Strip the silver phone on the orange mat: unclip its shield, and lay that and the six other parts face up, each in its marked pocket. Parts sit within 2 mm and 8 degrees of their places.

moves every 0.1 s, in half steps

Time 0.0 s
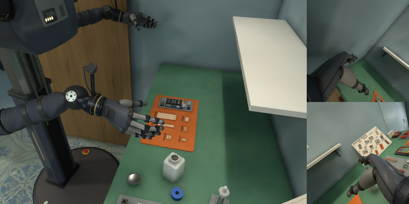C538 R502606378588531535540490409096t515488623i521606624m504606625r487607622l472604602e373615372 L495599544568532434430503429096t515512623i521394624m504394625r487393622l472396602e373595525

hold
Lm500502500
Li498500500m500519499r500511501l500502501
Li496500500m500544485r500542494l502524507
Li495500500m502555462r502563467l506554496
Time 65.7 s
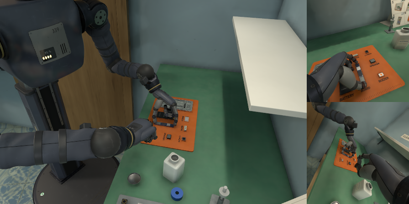C538 R496637379525594525548466581000t533578595i529609622m506540564r490538559l478538554e401584325 L516661429492588454402502520047t515496624i515411626m506456574r490459564l479461559e453643520

L500466506498500499500
L500454515496498499500t500499500r500501501e514490514
L502450539
L502454565498500499500
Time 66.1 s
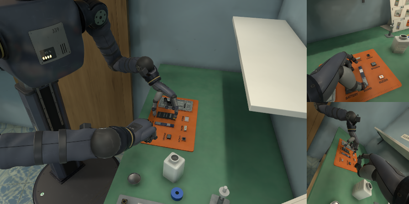C538 R496637378525594525548466581000t533578595i529609622m506540564r490538559l478538554e401584325 L516652433493588452402503519048t514496624i515411626m506456574r490460566l479461560e455641524

L502462578498500499500
L503468581496500499500
L503476570
L502482555499500497500
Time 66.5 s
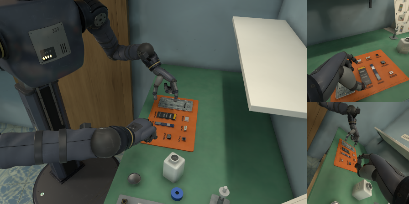C538 R496637379525594525548466581000t533578595i529609622m506540564r490538559l478538554e401584325 L517645448494587450402504519047t514496624i515411626m506456574r490460566l479461560e451633539

L502488537
L501494524
L500498511
hold
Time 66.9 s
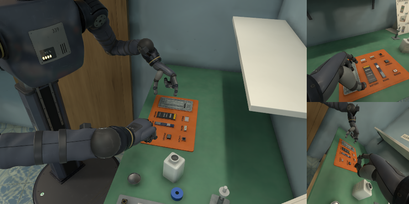C538 R496637379525594525548466581000t533578595i529609622m506540564r490538559l478538554e401584325 L517643456495587450402505519047t514496624i515411626m506456574r490460566l479461560e447629544

L500500500
hold
hold
hold
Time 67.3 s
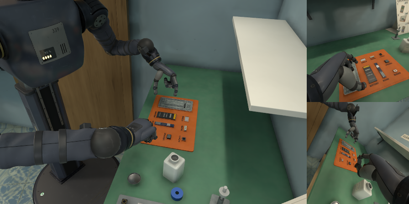C538 R496637378525594525548466581000t533578595i529609622m506540564r490538559l478538554e401584325 L517643456495587450402505519047t514496624i515411626m506456574r490460566l479461560e448629544

hold
hold
hold
